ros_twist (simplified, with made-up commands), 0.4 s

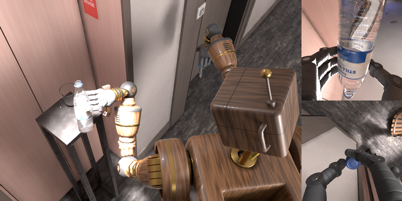R 760 -87 1191, 6 8 -100, -100 2 -6, 26, tips 0 -20 145, 23 -3 143, 0 24 147, -23 87 141. L 383 514 1397, -51 80 30, -73 -59 33, 50, tips 0 37 145, 23 -31 146, 0 -32 146, -23 -32 146. Camera -302 346 2295, 60 -9 -79, -12 -99 2

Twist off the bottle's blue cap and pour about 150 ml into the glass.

right_twist: {linear: {x: 0.000, y: 0.000, z: 0.000}, angular: {x: 0.00, y: 0.00, z: 0.00}}
right_gripper: {position: 0.010}
right_thumb: {thumb_x: 0.000, thumb_y: 0.000, thumb_z: 0.000}
right_index: {index_x: 0.000, index_y: 0.000, index_z: 0.000}
right_middle: {middle_x: 0.000, middle_y: 0.000, middle_z: 0.000}
right_ring: {ring_x: 0.000, ring_y: 0.000, ring_z: 0.000}
left_twist: {linear: {x: 0.079, y: 0.149, z: -0.077}, angular: {x: -0.29, y: 0.03, z: -0.82}}
left_gripper: {position: 0.036}
left_thumb: {thumb_x: 0.000, thumb_y: 0.000, thumb_z: 0.000}
left_index: {index_x: 0.000, index_y: 0.000, index_z: 0.000}
left_middle: {middle_x: 0.000, middle_y: 0.000, middle_z: 0.000}
left_ring: {ring_x: 0.000, ring_y: 0.000, ring_z: 0.000}
